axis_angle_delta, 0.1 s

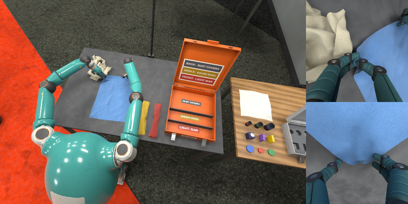R 712 -114 22, 6 -4 -100, 57 82 0, 74, tips 0 -46 146, 12 45 147, -12 45 147. L 685 114 42, 16 -31 -94, -41 -89 22, 0, tips 0 1 145, 12 -2 145, -12 -6 147. Base. Camera -39 -367 1124, 46 3 -89, 17 -99 5

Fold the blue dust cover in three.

right position: 0.0 -0.1 -0.1; rotation: 0.06 -0.13 -0.99 2.8; gripper: 7.4; thumb: 0.0 0.0 0.0; index: 0.0 0.0 0.1; middle: 0.0 0.0 0.0
left position: 0.0 0.0 0.1; rotation: 0.24 -0.62 -0.74 0.1; gripper: 0.1; thumb: 0.0 -2.8 -2.0; index: 0.0 2.0 -1.2; middle: 0.0 2.4 -1.3
base: 0.0 0.0 0.0
